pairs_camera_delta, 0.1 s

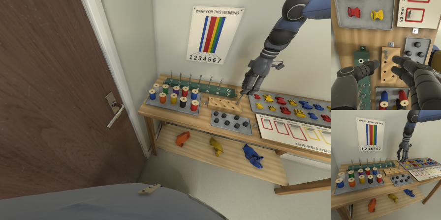R 438 -116 628, -1 65 76, -30 72 -63, 30, tips 0 -27 176, 15 25 178, -15 26 178. Base. Camera 542, -1 -65 -76

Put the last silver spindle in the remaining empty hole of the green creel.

position x=+0 y=+4 z=+5 rotation rx=-0.2 ry=+0.0 rz=+0.0 grip=-1 thumb thumb_x=+0 thumb_y=+2 thumb_z=+0 index index_x=+0 index_y=+0 index_z=+0 middle middle_x=+0 middle_y=-2 middle_z=+0 | base forward=+0 left=+0 turn_left=+0.0
